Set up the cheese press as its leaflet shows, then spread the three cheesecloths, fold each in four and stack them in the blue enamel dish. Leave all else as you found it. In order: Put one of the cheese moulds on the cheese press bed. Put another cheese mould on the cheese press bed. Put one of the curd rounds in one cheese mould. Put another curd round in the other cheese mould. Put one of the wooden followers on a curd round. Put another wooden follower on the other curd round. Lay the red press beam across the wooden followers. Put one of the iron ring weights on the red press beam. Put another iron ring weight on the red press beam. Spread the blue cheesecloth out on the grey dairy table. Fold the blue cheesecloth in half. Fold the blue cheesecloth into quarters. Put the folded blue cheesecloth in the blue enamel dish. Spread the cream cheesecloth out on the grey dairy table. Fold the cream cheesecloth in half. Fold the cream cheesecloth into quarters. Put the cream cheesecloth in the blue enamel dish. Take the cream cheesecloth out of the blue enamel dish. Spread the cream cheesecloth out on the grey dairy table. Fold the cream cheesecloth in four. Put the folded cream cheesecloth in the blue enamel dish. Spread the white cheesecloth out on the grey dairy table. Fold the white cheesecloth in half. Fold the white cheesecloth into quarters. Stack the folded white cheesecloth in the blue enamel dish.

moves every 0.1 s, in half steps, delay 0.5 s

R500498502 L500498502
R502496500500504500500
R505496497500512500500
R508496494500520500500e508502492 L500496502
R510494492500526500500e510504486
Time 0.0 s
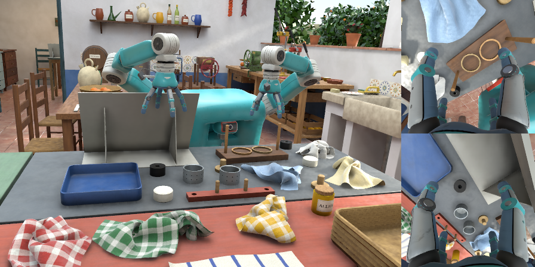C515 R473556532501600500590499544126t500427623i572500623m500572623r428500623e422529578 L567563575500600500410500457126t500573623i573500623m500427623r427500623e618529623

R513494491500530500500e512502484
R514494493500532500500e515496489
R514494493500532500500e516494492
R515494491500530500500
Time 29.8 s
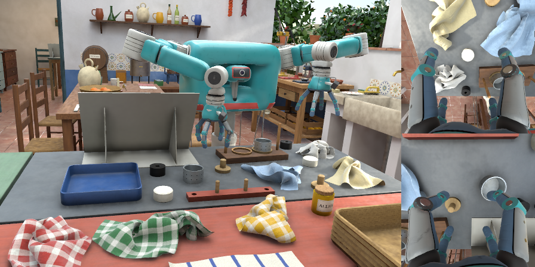C515 R510580520501600501415500552090t500448623i551500623m500552623r449500623e446506547 L610557561500600500448500415126t500573623i573500623m500427623r427500623e660497613

R500556502
R500540502
R500520502
R500504502
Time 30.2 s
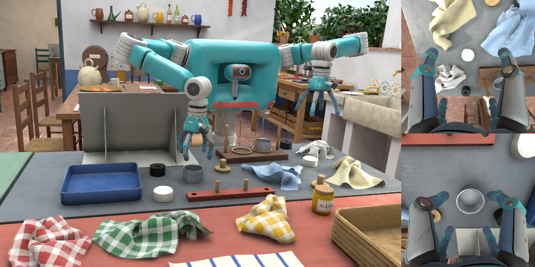C515 R499591513500600501415500553090t500448623i551500623m500552623r449500623e441511548 L610557561500600500448500415126t500573623i573500623m500427623r427500623e660497613

hold
hold
Rt500505500i495500500m500494500r505500500
hold
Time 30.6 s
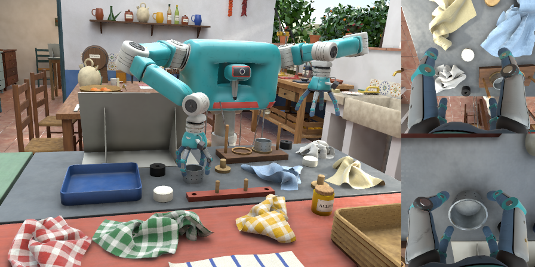C515 R499601513500600501415500553090t500448623i551500623m500552623r449500623e443517548 L610557561500600500448500415126t500573623i573500623m500427623r427500623e660497613

Ri495500500
Rt500502500i495500500m500495500r505500500
Rt500502500i495500500m500495500r505500500
Rt500503500i495500500m500495500r505500500
Rt500505500i495500500m500495500r505500500
Rt500505500i495500500m500495500r505500500
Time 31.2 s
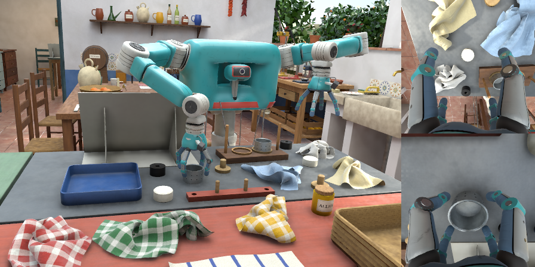C515 R499601513500600500415500553080t500453623i547500623m500547623r453500623e443517548 L610557561500600500448500415126t500573623i573500623m500427623r427500623e660497613

Rt500505500i495500500m500495500r505500500
Rt500505500i495500500m500495500r505500500
Rt500505500i499500500m500495500r505500500
Rt500502500i496500500m500497500
Rt500506499i489500498m500490498r511500498
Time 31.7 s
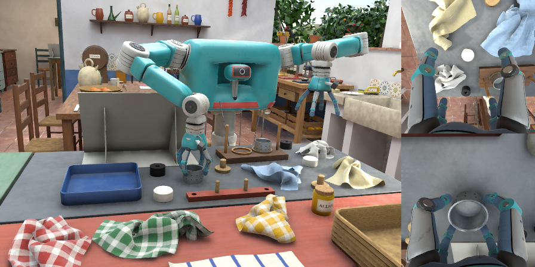C515 R499601513500600500415500553070t500457623i541500623m500541623r459500623e443517548 L610557561500600500448500415126t500573623i573500623m500427623r427500623e660497613

Rt500511498i482500496m500483496r517500496
Rt500512497i481500495m500482495r518500495
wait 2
R500476502
R501452502i483500496
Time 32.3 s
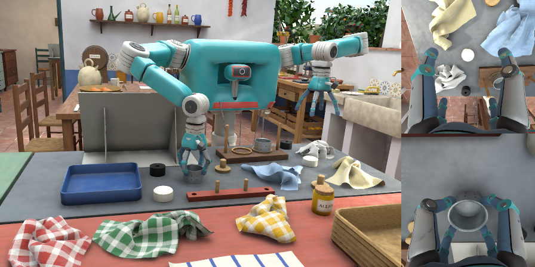C515 R499601513500600500415500553062t500461623i538500623m500537623r462500623e443517548 L610557561500600500448500415126t500573623i573500623m500427623r427500623e660497613

R507426506
R517416514
R538430530
R559454545e527472492
R571474556
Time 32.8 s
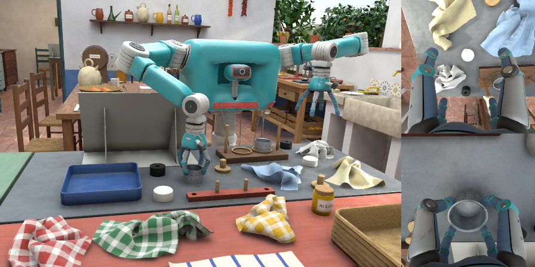C515 R499598513500600500415500553062t500462623i538500623m500537623r463500623e442514548 L610557561500600500448500415126t500573623i573500623m500427623r427500623e660497613

R572482559
R574486559
R574486557
R574486559
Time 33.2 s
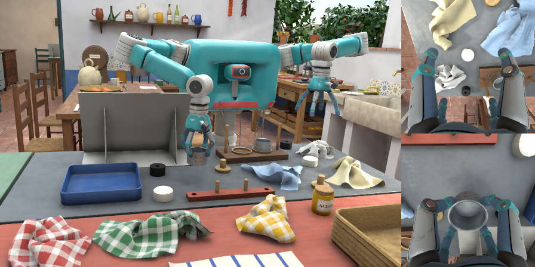C515 R505584518500600500415500553062t500462623i538500623m500537623r463500623e444507548 L610557561500600500448500415126t500573623i573500623m500427623r427500623e660497613

R574486559
R572488561
R566488566
R558488572e562490499
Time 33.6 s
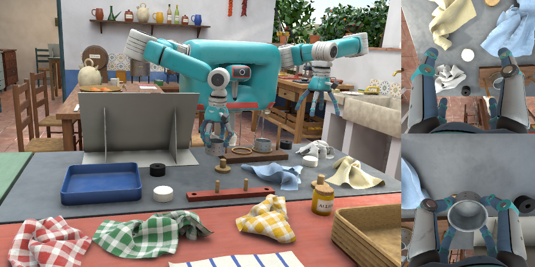C515 R521581530500600500415500553062t500462623i538500623m500537623r463500623e454506545 L610557561500600500448500415126t500573623i573500623m500427623r427500623e660497613

R548490580
R534492587
R519494591
R508502593
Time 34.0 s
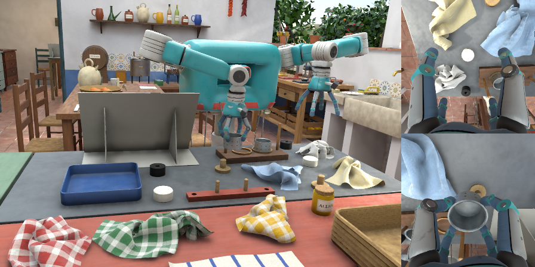C515 R536579542500600500415500553062t500462623i538500623m500537623r463500623e468506543 L610557561500600500448500415126t500573623i573500623m500427623r427500623e660497613

R502516585
R500540558
R500558527
R498554508
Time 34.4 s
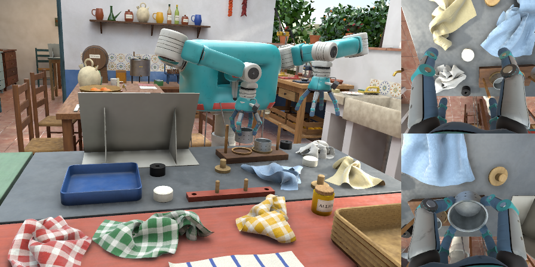C515 R546578560500600500415500553062t500462623i538500623m500537623r463500623e479504543 L610557561500600500448500415126t500573623i573500623m500427623r427500623e660497613

R500538502
R500518502
hold
hold
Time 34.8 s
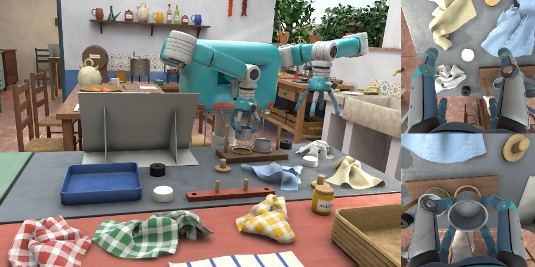C515 R547584574500600500415500553062t500462623i538500623m500537623r463500623e485509543 L610557561500600500448500415126t500573623i573500623m500427623r427500623e660497613

hold
R500500502
R500504502
R500508502
